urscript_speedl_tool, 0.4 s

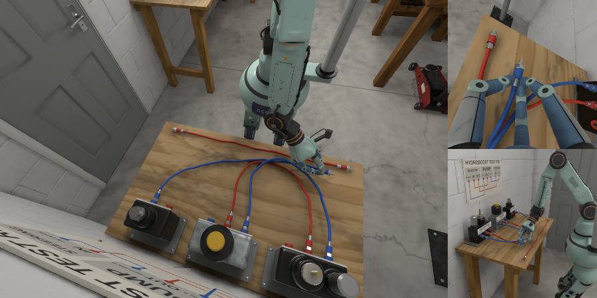R 272 684 291, 58 69 -44, -50 -13 -85, 6, tips 0 -23 146, 6 0 149, -4 0 148. Base. Camera 1631, -7 86 50, 100 8 0

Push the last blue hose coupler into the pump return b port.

speedl(in_tool([-0.030, 0.104, -0.123, -0.50, -0.06, 0.47]), a=5)
rq_move(208)
set_thumb([0.000, 0.008, -0.005])
set_index([-0.008, -0.005, -0.013])
set_middle([0.008, -0.003, -0.010])
set_base([0.000, 0.000, 0.000])
